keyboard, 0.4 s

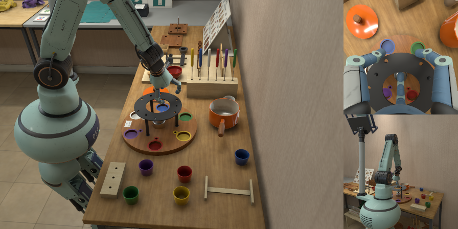R -43 736 1089, 20 92 33, 51 19 -84, 72, tips 0 -45 146, 38 22 146, -38 22 146. Base. Camera 882, -2 62 79, 100 3 0

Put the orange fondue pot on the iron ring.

> d32 r27 s2 k1 e5 j4 z14 thumb 0 -7 0 index 7 4 0 middle -6 4 0
